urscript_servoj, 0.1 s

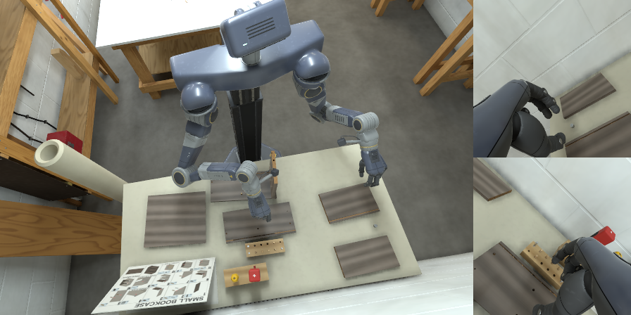R joints 41 43 -82 116 18 -89 52, 448 -78 978, 1 4 -100, 100 9 1, 47, tips 15 4 124, 15 89 125, 6 44 74, -10 40 66, -21 39 60. L joints 86 26 -58 121 39 -79 -8, 452 348 1045, 29 0 -96, -96 0 -29, 29, tips 15 -25 124, 24 -69 125, 6 -69 125, -10 -40 66, -21 -39 59. Torso joints 652. Base. Camera 640 -161 2031, -40 3 -91, 26 96 -8
servoj([0.7125, 0.7533, -1.4395, 2.0195, 0.3057, -1.5570, 0.9081]) # right
rq_move(130) # right
set_thumb([0.015, 0.004, 0.124]) # right
set_index([0.015, 0.089, 0.125]) # right
set_middle([0.006, 0.044, 0.074]) # right
set_ring([-0.010, 0.040, 0.066]) # right
set_little([-0.021, 0.039, 0.060]) # right
servoj([1.5019, 0.4600, -1.0042, 2.1120, 0.6769, -1.3703, -0.1392]) # left
rq_move(177) # left
set_thumb([0.015, -0.025, 0.124]) # left
set_index([0.024, -0.069, 0.125]) # left
set_middle([0.006, -0.069, 0.125]) # left
set_ring([-0.010, -0.040, 0.066]) # left
set_little([-0.021, -0.039, 0.059]) # left
set_torso([0.652])
set_base([0.000, 0.000, 0.0000])

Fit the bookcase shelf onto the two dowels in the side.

servoj([0.7166, 0.7520, -1.4417, 2.0231, 0.3050, -1.5575, 0.9075]) # right
rq_move(131) # right
set_thumb([0.015, 0.004, 0.125]) # right
set_index([0.016, 0.089, 0.125]) # right
set_middle([0.006, 0.043, 0.074]) # right
set_little([-0.022, 0.039, 0.060]) # right
servoj([1.5041, 0.4575, -1.0051, 2.1165, 0.6758, -1.3721, -0.1395]) # left
rq_move(176) # left
set_thumb([0.015, -0.025, 0.125]) # left
set_index([0.023, -0.069, 0.125]) # left
set_base([0.041, 0.043, -0.0766])
